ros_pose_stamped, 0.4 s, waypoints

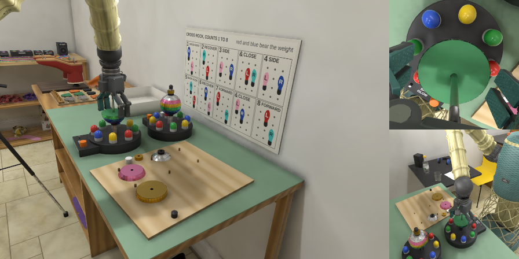R 677 21 949, 0 1 -100, 16 -99 0, 107. Camera 214 -872 1305, 66 64 -39, 71 -70 5
pose: {position: {x: 0.6774, y: 0.0211, z: 0.9491}, orientation: {x: -0.997, y: -0.082, z: -0.002, w: 0.003}}
gripper: {position: 0.1069}

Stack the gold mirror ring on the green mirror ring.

pose: {position: {x: 0.6656, y: 0.0062, z: 0.9879}, orientation: {x: -0.997, y: -0.081, z: -0.009, w: 0.002}}
